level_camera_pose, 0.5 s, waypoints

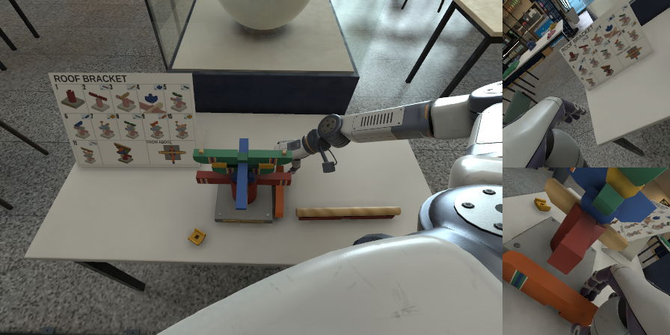R 93 657 448, -12 99 1, -99 -12 7, 40, tips 15 19 124, 23 75 125, 6 74 125, -10 40 66, -21 39 60. L -488 391 97, 0 100 0, 15 0 -99, 96, tips 15 12 123, 21 -106 124, 4 -106 125, -13 -107 122, -28 -104 102. Base. Camera 1436, 0 82 58, 100 0 0
R523664362488599501401488507040t500500500i500500500m500500500r500500500l500500500 L378598274500600500515500401096t500500500i500500500m500500500r500500500l500500500 B500500500

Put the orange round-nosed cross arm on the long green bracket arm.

R523664362488599501401488507015t501517498i500487499m500487499r500500498l500500498
